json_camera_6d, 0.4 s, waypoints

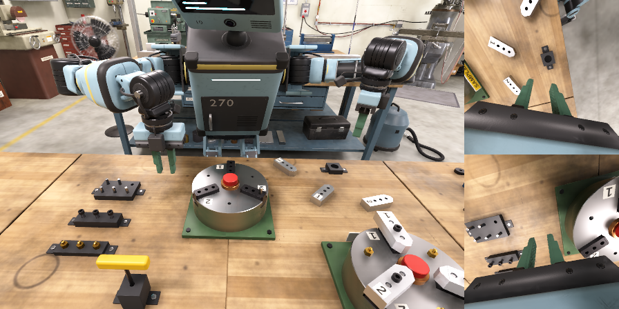R -172 35 622, -1 84 53, 100 2 -1, 24. L 369 -72 695, -2 84 54, 52 -45 73, 34. Base. Camera 480, 2 -84 -54
{"right": {"position": [-0.172, 0.035, 0.622], "rotation": [0.016, -0.535, 0.845, 1.000, 0.017, -0.008], "gripper": 0.024}, "left": {"position": [0.369, -0.072, 0.695], "rotation": [-0.856, -0.294, 0.425, 0.516, -0.453, 0.727], "gripper": 0.034}, "base": [0.000, 0.000, 0.000]}

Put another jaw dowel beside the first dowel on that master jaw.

{"right": {"position": [-0.318, 0.034, 0.670], "rotation": [0.015, -0.539, 0.842, 1.000, 0.019, -0.006], "gripper": 0.023}, "left": {"position": [0.369, -0.072, 0.695], "rotation": [-0.856, -0.293, 0.425, 0.516, -0.454, 0.727], "gripper": 0.034}, "base": [0.000, 0.000, 0.000]}
